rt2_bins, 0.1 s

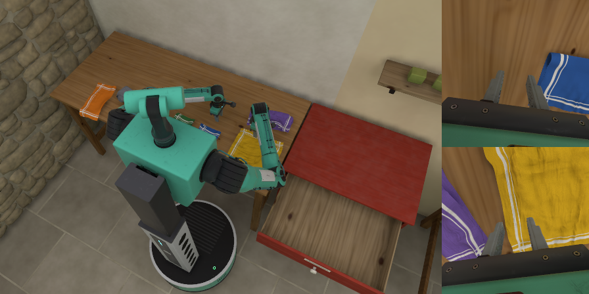R 588 -153 859, -1 0 -100, -100 -1 1, 38. L 588 93 859, 0 -1 -100, -100 -1 0, 38. Base. Camera -385 -500 2385, 44 27 -85, 47 -88 -4

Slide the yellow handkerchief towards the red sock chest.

0 128 128 128 128 128 128 167 128 128 128 128 128 128 168 128 105 128
